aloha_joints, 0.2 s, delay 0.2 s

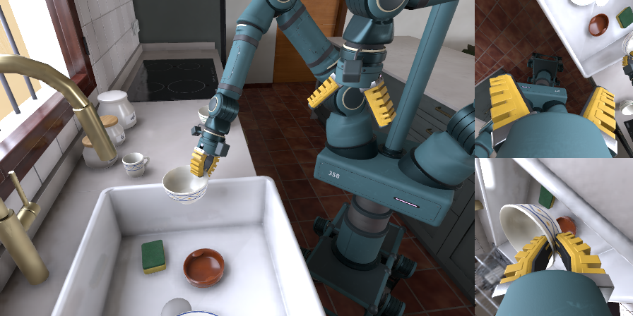R joints 41 20 10 123 74 -2 -20, 491 -411 264, 52 -2 -85, -85 6 -52, 3. L joints -38 26 0 87 -16 80 44, 462 -51 538, 0 0 -100, 0 -100 0, 87. Torso joints 152. Camera 963 77 760, -66 -50 -55, -61 79 1
[-0.671, 0.451, 0.009, 1.526, -0.278, 1.397, 0.760, 1.00, 0.719, 0.347, 0.174, 2.152, 1.293, -0.039, -0.348, 0.04, 0.152]

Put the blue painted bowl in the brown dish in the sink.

[-0.671, 0.450, 0.009, 1.525, -0.278, 1.399, 0.759, 1.00, 0.927, 0.535, 0.526, 2.152, 0.977, -0.295, -0.066, 0.00, 0.151]
